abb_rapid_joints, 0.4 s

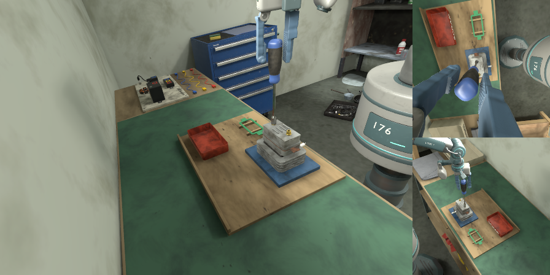R joints 18 12 108 0 60 -77, 478 -144 1160, 0 0 -100, -86 52 0, 43. Torso joints 243. Base. Camera 862 238 1317, -29 -77 -57, -87 46 -16
MoveAbsJ [17.7,11.6,107.7,-0.1,60.3,-76.7], vmax, fine, tool0;
g_MoveTo 42.8;
Set_torso [243.3];
Set_base [0.0,0.0,0.0];

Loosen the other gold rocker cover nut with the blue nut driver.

MoveAbsJ [15.6,13.1,105.6,-0.4,61.3,-18.8], vmax, fine, tool0;
